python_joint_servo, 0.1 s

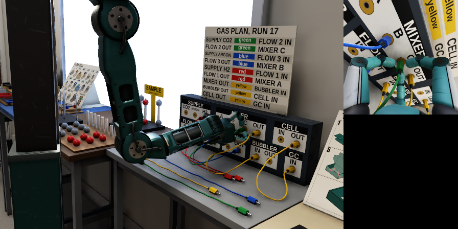R joints -6 3 101 53 -63 8, 582 172 135, 93 36 -7, 34 -77 54, 27, tips 0 -23 136, 18 11 135, -19 11 136. Torso joints 725. Base. Camera -50 -882 456, 31 93 -22, 95 -31 3
arm.servo_j([-0.108, 0.047, 1.771, 0.933, -1.099, 0.144])
arm.gripper.move(0.027)
arm.move_thumb(0.000, -0.023, 0.136)
arm.move_index(0.018, 0.011, 0.135)
arm.move_middle(-0.019, 0.011, 0.136)
torso.move(0.725)
base.move(0.000, 0.000, 0.000)

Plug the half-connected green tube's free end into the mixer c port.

arm.gripper.move(0.031)
arm.move_thumb(0.000, -0.023, 0.137)
arm.move_index(0.020, 0.011, 0.136)
arm.move_middle(-0.020, 0.012, 0.136)
